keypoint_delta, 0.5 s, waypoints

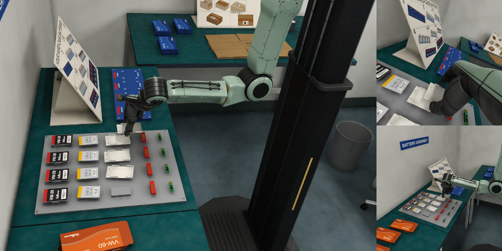R -141 848 1129, -25 97 -7, -19 2 98, 32, tips 20 20 148, 20 90 150, 8 53 81, -14 50 71. Base. Camera 911, 6 59 81, 100 -9 0

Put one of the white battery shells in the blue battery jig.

R495504645497501517503500487t500505499i501495500m500500500r500500500 B500500500
